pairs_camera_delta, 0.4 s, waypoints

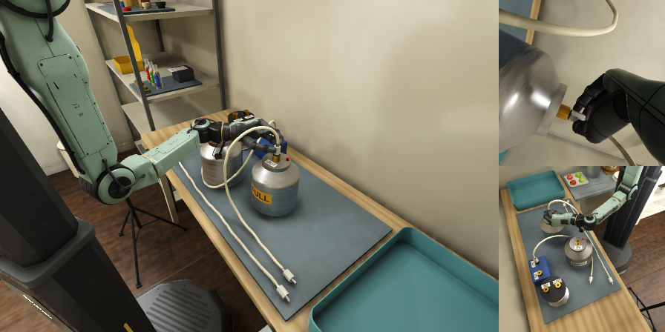R 88 -65 821, 75 49 -45, 66 -56 50, 13, tips 17 38 148, 31 70 151, 7 70 150, -14 52 67. Base. Camera 712, -2 -79 -61

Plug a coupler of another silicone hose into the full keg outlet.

position x=-1 y=+14 z=+6 rotation rx=+3.2 ry=+0.7 rz=-0.6 grip=-13 thumb thumb_x=+6 thumb_y=+40 thumb_z=-18 index index_x=-4 index_y=-23 index_z=-10 middle middle_x=+0 middle_y=-22 middle_z=-11 ring ring_x=+0 ring_y=+0 ring_z=+0 | base forward=+0 left=+0 turn_left=+0.0
